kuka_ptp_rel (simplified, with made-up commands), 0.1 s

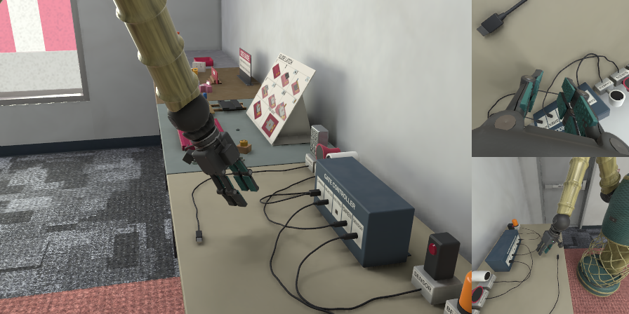R joints 141 -11 27 108 -75 -28 160, 756 60 103, 48 -10 -87, 82 40 40, 38. Torso joints 612. Base. Camera 331 -754 557, 42 83 -37, 89 -45 -1

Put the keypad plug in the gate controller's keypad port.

PTP_REL {A1 0.21, A2 0.45, A3 0.70, A4 0.87, A5 1.97, A6 0.15, A7 2.50}
